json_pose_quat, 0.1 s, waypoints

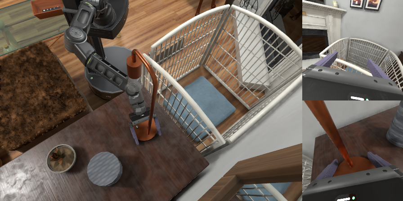R 446 -828 23, 40 -65 -64, -85 -52 0, 110. L 523 209 264, 85 -40 -34, -44 -90 -6, 110. Camera 441 -1070 928, -1 44 -90, 99 13 6
{"right": {"position": [0.446, -0.828, 0.023], "rotation": [0.207, 0.790, -0.445, 0.367], "gripper": 0.110}, "left": {"position": [0.523, 0.209, 0.264], "rotation": [0.106, 0.791, -0.203, 0.567], "gripper": 0.110}}

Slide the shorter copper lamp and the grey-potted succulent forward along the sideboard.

{"right": {"position": [0.420, -0.792, 0.021], "rotation": [0.207, 0.791, -0.440, 0.371]}}
